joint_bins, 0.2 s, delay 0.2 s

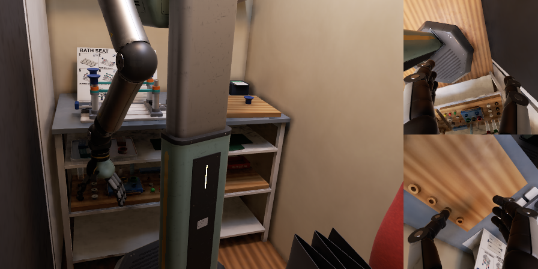R joints 89 72 -112 102 -67 -5 6, 435 -453 987, -1 -1 -100, -38 93 0, 83, tips 0 -51 145, 23 49 147, 0 50 146, -23 49 147. L joints -48 1 0 95 0 -47 -131, 75 250 670, 0 2 -100, 66 75 2, 126, tips 0 76 145, 23 -74 147, 0 -74 147, -23 -74 147. Torso joints 911. Base. Camera -900 644 1301, 71 -61 -35, -63 -78 6

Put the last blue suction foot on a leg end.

119 143 126 110 140 135 98 169 128 128 128 128 128 128 128 128 128 128 128 128 128 128 128 128 128 128 128 255 128 128 128 128 128 128 128 128 128 128 128 128 128 128 128 128
